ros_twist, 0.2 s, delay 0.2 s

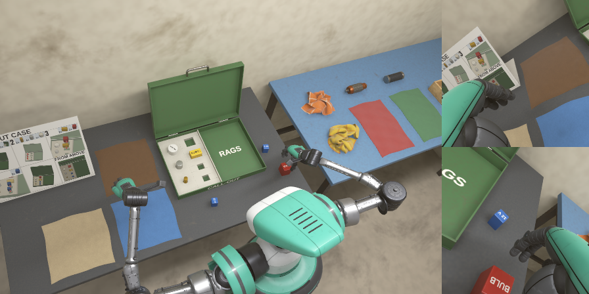R 380 -377 97, 0 1 -100, 97 -24 0, 64, tips 15 7 125, 24 86 126, 6 86 125, -10 40 66, -21 39 59. L 481 363 284, 0 -1 -100, -100 0 0, 96, tips 15 12 123, 21 -106 124, 4 -106 125, -13 -107 122, -28 -104 102. Base. Camera -151 549 1637, 41 -37 -83, -53 -84 12

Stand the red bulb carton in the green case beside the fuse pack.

right_twist: {linear: {x: -0.003, y: 0.000, z: -0.038}, angular: {x: 0.00, y: 0.00, z: 0.00}}
right_gripper: {position: 0.061}
right_thumb: {thumb_x: -0.003, thumb_y: 0.021, thumb_z: 0.000}
right_index: {index_x: 0.000, index_y: 0.000, index_z: 0.000}
right_middle: {middle_x: 0.000, middle_y: -0.008, middle_z: 0.000}
right_ring: {ring_x: 0.000, ring_y: 0.000, ring_z: -0.005}
right_little: {little_x: 0.000, little_y: 0.000, little_z: 0.000}
left_twist: {linear: {x: 0.000, y: 0.000, z: 0.000}, angular: {x: 0.00, y: 0.00, z: 0.00}}
left_gripper: {position: 0.096}
left_thumb: {thumb_x: 0.000, thumb_y: 0.000, thumb_z: 0.000}
left_index: {index_x: 0.000, index_y: 0.000, index_z: 0.000}
left_middle: {middle_x: 0.000, middle_y: 0.000, middle_z: 0.000}
left_ring: {ring_x: 0.000, ring_y: 0.000, ring_z: 0.000}
left_little: {little_x: 0.000, little_y: 0.000, little_z: 0.000}
cmd_vel: {linear: {x: 0.000, y: 0.000}, angular: {z: 0.00}}
